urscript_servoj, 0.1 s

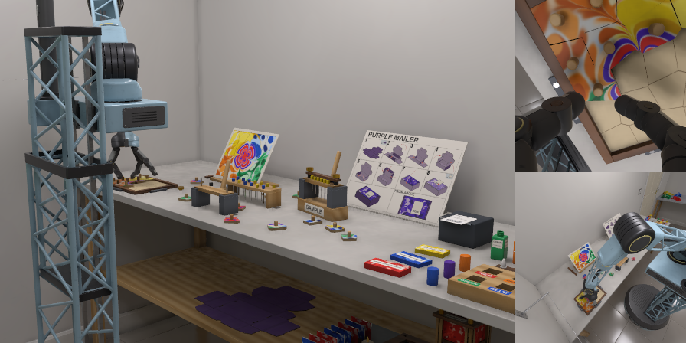R joints -68 59 -9 98 19 24 68, 385 591 61, 0 0 -100, 93 -38 0, 30, tips 0 -28 176, 30 113 167, 0 25 178, -30 112 167. Torso joints 682. Camera -823 -1824 583, 61 77 -19, 79 -62 0
servoj([-1.1874, 1.0329, -0.1596, 1.7050, 0.3360, 0.4269, 1.1830])
rq_move(204)
set_thumb([0.000, -0.028, 0.176])
set_index([0.030, 0.113, 0.167])
set_middle([0.000, 0.025, 0.178])
set_ring([-0.030, 0.112, 0.167])
set_torso([0.682])

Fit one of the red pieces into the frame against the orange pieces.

servoj([-1.1846, 0.9596, -0.1837, 1.7848, 0.3684, 0.4280, 1.2310])
rq_move(201)
set_thumb([0.000, -0.029, 0.175])
set_index([0.030, 0.119, 0.162])
set_middle([0.000, 0.026, 0.178])
set_ring([-0.030, 0.123, 0.158])
